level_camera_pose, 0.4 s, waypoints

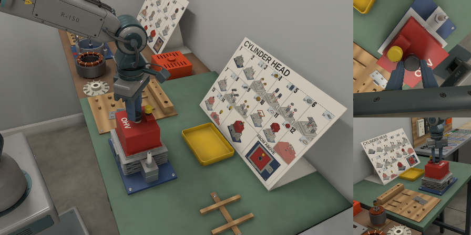R -90 480 563, 1 100 0, -33 0 -94, 28. Base. Camera 1454, 3 66 75, 100 -5 0
R477620391501600500467500406028 B500500500

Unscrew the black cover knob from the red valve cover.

R478620390501600500551500414015
